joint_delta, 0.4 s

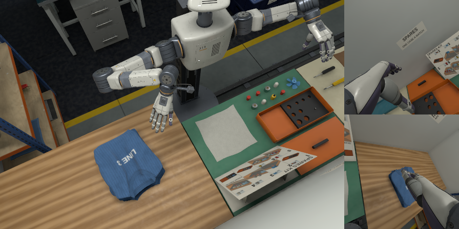R joints 126 77 -94 133 90 -113 95, 371 -339 1134, -13 11 -99, 69 -70 -17, 29, tips 55 104 74, 26 142 99, 4 153 102, -18 145 97, -39 120 89. L joints 107 81 -54 124 81 -91 43, 437 357 1281, 34 2 -94, -94 -5 -34, 96, tips 15 12 123, 21 -105 124, 4 -107 126, -12 -107 122, -27 -101 104. Torso joints 685. Base. Camera 861 -480 2201, -40 13 -91, 39 92 -4

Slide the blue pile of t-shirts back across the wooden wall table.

R500503500501499501499501t499500500i500502497r500500500l500500500 L501498500500500497501500t500500500i500499500m500500500r500500500l499497498 B500500549
